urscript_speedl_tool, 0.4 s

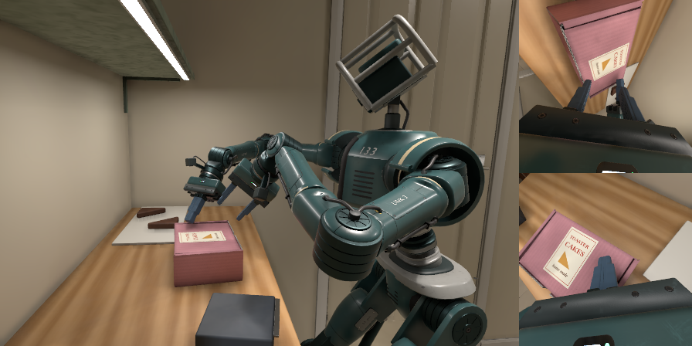R -187 273 899, -34 75 -56, -86 0 52, 0. L -64 215 804, -58 73 37, -78 -63 3, 51. Base. Camera 1224, 0 16 99, 100 -2 0

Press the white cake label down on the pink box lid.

speedl(in_tool([0.005, -0.010, -0.131, 0.00, 0.00, 0.00]), a=5) # right
rq_move(135) # right
speedl(in_tool([0.019, -0.001, -0.069, 0.00, 0.00, 0.00]), a=5) # left
rq_move(116) # left
set_base([0.000, 0.000, 0.000])
